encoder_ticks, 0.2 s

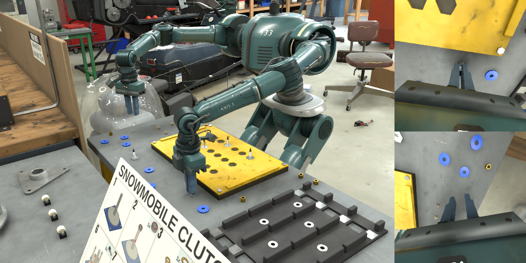R joints 95 30 -103 71 98 -83 11, 568 -197 100, -1 0 -100, 47 -88 0, 22. L joints 89 29 -112 48 105 -73 13, 612 299 20, 0 0 -100, 7 100 0, 6. Torso joints 309. Base. Camera 1050 1072 585, -47 -78 -40, -84 54 -5
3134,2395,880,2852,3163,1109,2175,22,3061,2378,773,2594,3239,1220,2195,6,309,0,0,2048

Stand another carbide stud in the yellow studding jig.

3134,2395,880,2853,3162,1109,2175,22,3094,2417,770,2686,3225,1213,2246,0,309,0,0,2048
